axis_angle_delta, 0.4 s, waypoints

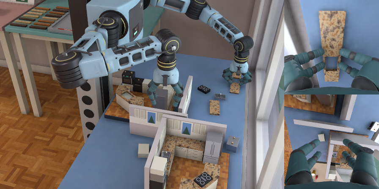R 326 -351 227, 0 0 -100, 99 16 0, 56, tips 19 -36 131, 19 36 131, -19 36 131, -19 -36 131. L 573 170 -1, 0 0 -100, -100 2 0, 30, tips 19 24 109, 19 -23 109, -19 -22 109, -19 24 109. Base. Camera 506 -1226 894, -23 78 -59, 96 28 0

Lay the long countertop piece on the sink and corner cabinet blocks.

right position: 0.0 0.0 0.0; gripper: 5.6; thumb: 0.0 0.0 0.0; index: 0.0 0.0 0.0; middle: 0.0 0.0 0.0; ring: 0.0 -0.1 0.0
left position: 0.0 0.0 1.6; rotation: -0.39 0.04 0.92 0.2; gripper: 1.5; thumb: 0.0 -0.6 -0.3; index: 0.0 0.8 -0.5; middle: 0.0 0.9 -0.5; ring: 0.0 -0.9 -0.5
base: 0.0 0.0 0.0
